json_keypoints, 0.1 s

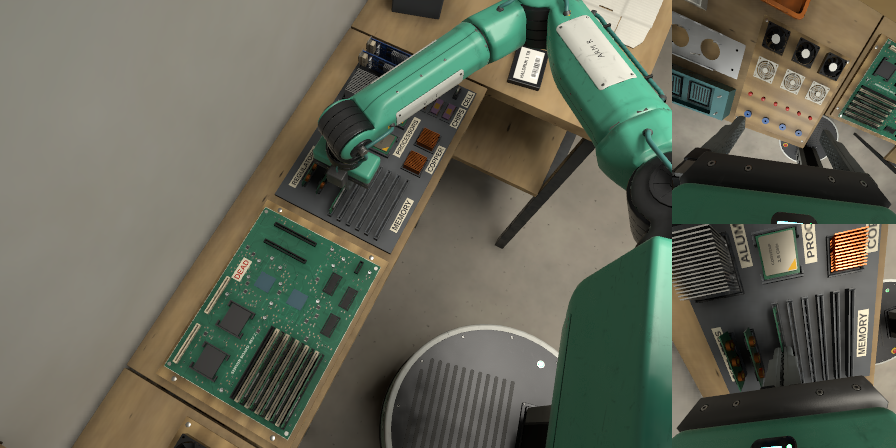R 503 -336 16, -1 -3 -100, -97 22 0, 2. L 511 333 224, 0 0 -100, 0 -100 0, 110. Base. Camera 399 98 981, 10 -33 -94, -96 -27 0
{"right": {"points": [504.2, -331.6, 135.8, 514.3, -338.1, 15.9, 492.6, -333.1, 15.9]}, "left": {"points": [510.9, 332.7, 344.2, 510.7, 267.7, 224.2, 510.6, 397.7, 224.2]}, "base": [0.0, 0.0, 0.000]}

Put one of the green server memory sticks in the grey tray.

{"right": {"points": [502.9, -336.9, 132.1, 513.3, -339.1, 12.2, 493.8, -334.6, 12.1]}, "left": {"points": [510.8, 332.9, 344.2, 510.6, 268.0, 224.2, 510.6, 398.0, 224.2]}, "base": [0.0, 0.1, 0.001]}
